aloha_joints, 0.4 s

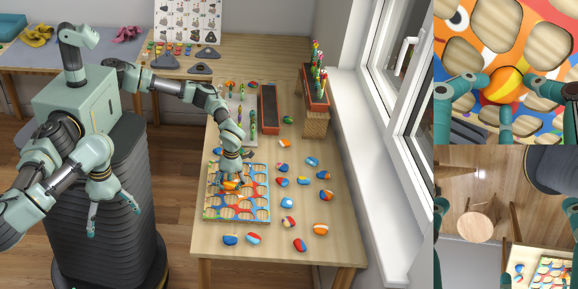R joints 109 80 -78 137 -117 138 108, 279 -359 262, 0 0 -100, 17 99 0, 142, tips 0 -82 147, 71 41 147, -71 41 147. L joints 74 18 -80 80 -143 113 6, 550 73 39, 0 0 -100, 95 -31 0, 47, tips 0 32 146, 27 -16 146, -27 -15 146. Torso joints 321. Base. Camera 756 -1082 1181, -17 76 -63, 97 24 2
[1.293, 0.317, -1.389, 1.404, -2.496, 1.972, 0.098, 0.33, 0.000, 0.032, 0.146, 0.027, -0.016, 0.146, -0.027, -0.015, 0.146, 1.898, 1.399, -1.353, 2.384, -2.050, 2.417, 1.885, 1.00, 0.000, -0.082, 0.147, 0.071, 0.041, 0.147, -0.071, 0.041, 0.147, 0.321, 0.000, 0.000, 0.000]

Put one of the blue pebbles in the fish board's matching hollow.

[1.294, 0.554, -1.341, 1.677, -2.494, 2.062, 0.306, 0.36, 0.000, 0.034, 0.146, 0.029, -0.017, 0.146, -0.029, -0.016, 0.146, 1.898, 1.397, -1.352, 2.386, -2.049, 2.418, 1.888, 1.00, 0.000, -0.082, 0.147, 0.071, 0.041, 0.147, -0.071, 0.041, 0.147, 0.321, 0.000, 0.000, 0.000]
